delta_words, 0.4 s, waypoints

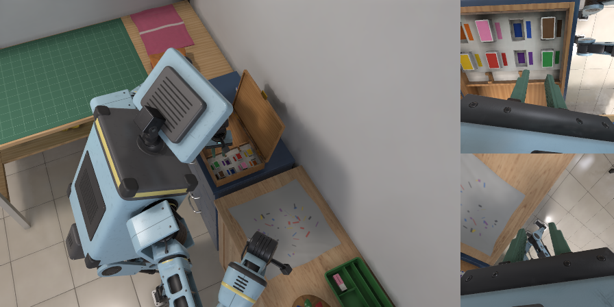R 105 1267 401, 1 100 1, -26 1 -96, 40. L -32 1371 925, 1 100 -4, -99 1 -17, 29. Base. Camera 1445, 1 83 56, 100 -1 0

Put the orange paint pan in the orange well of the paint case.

R right 0 L left 21 away 126 tipnear 3 cw 25 tipleft 1 B500500500
